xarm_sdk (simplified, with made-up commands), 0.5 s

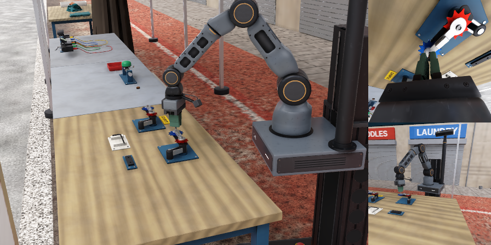R 477 -106 97, 0 0 -100, 42 91 0, 8. Base. Camera 547 1387 698, -6 -93 -37, -100 8 -4
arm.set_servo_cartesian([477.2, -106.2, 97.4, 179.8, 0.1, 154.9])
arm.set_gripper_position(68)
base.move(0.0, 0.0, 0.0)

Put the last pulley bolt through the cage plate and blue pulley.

arm.set_servo_cartesian([477.6, -105.7, 88.6, 179.8, 0.2, 154.8])
arm.set_gripper_position(0)
